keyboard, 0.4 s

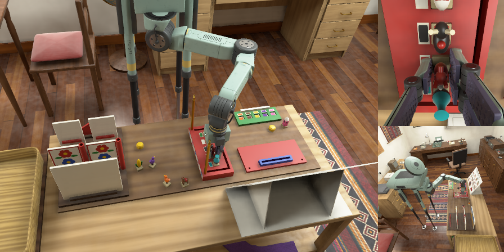R 140 985 768, 0 100 0, 98 0 22, 21. Base. Camera 1782, 3 74 68, 100 -5 0

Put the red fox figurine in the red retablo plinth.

> r20 s1 z11
